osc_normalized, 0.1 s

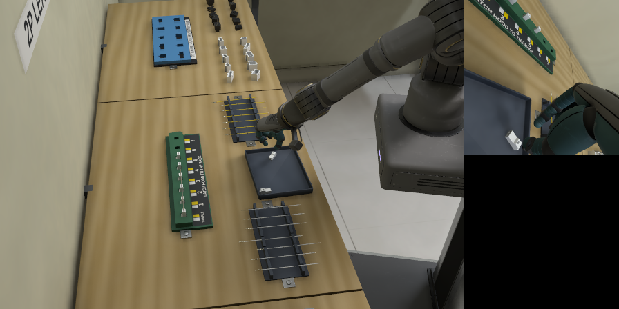R 429 63 856, -9 -29 -95, 95 -32 1, 8, tips 12 24 104, 13 54 105, 6 36 62. Base. Camera 364 1084 1647, 12 -77 -63, -99 -16 0

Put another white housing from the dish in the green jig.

[-0.006, -0.012, -0.019, -0.075, 0.011, -0.014, 0.79, 0.000, 0.000, 0.000, 0.000, 0.000, 0.000, 0.000, 0.000, 0.000, 0.000, 0.000, 0.000]
